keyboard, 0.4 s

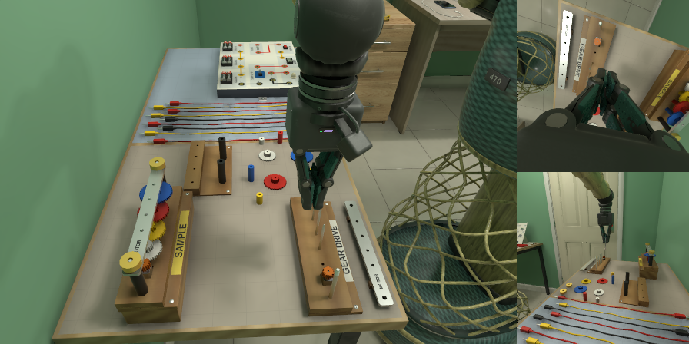R 77 335 355, -1 100 0, -100 -1 -5, 3. Camera 499, 0 65 76, 100 -1 0

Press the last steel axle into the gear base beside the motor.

> d28 f41 s38 x3
